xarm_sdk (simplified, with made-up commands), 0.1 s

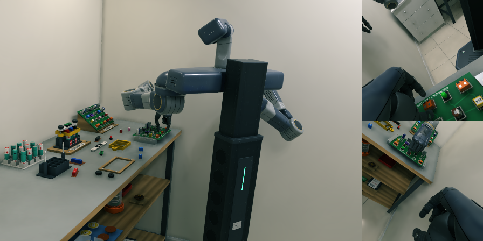R 296 -371 162, 0 0 -100, 82 57 0, 11, tips 14 28 124, 15 66 125, 7 43 74, -10 40 66, -21 39 60. L 508 -47 54, 0 0 -100, 74 67 0, 17, tips 15 -24 125, 15 -67 125, 7 -45 67, -10 -42 60, -21 -39 54. Base. Camera -1182 1041 650, 79 -56 -26, -56 -82 9
right.set_servo_cartesian([295.9, -371.2, 161.9, 179.9, -0.2, 124.9])
right.set_gripper_position(101)
right.move_thumb(14.4, 28.1, 123.8)
right.move_index(15.5, 65.8, 124.9)
right.move_middle(6.5, 43.2, 74.2)
right.move_ring(-9.9, 40.2, 66.0)
right.move_little(-21.0, 38.8, 59.8)
left.set_servo_cartesian([508.4, -47.4, 54.1, -179.9, -0.1, 132.0])
left.set_gripper_position(146)
left.move_thumb(15.1, -24.5, 124.6)
left.move_index(15.4, -66.8, 125.2)
left.move_middle(6.7, -45.2, 66.6)
left.move_ring(-10.1, -42.4, 59.8)
left.move_little(-21.4, -39.1, 54.1)
base.move(0.0, 0.0, 0.0)

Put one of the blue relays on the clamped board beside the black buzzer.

right.set_servo_cartesian([295.8, -370.9, 161.8, 180.0, -0.2, 124.9])
right.set_gripper_position(102)
right.move_thumb(14.5, 27.9, 123.8)
right.move_index(15.8, 65.1, 124.8)
right.move_middle(6.5, 43.3, 74.4)
right.move_ring(-10.0, 40.2, 65.9)
right.move_little(-20.8, 38.8, 59.9)
left.set_servo_cartesian([490.5, -19.9, 78.5, -179.9, -0.2, 134.5])
left.set_gripper_position(141)
left.move_thumb(14.7, -24.8, 124.6)
left.move_index(15.1, -67.9, 125.3)
left.move_middle(6.7, -43.3, 72.0)
left.move_ring(-10.1, -39.4, 63.8)
left.move_little(-21.7, -39.4, 56.2)
base.move(0.0, 0.1, 0.0)
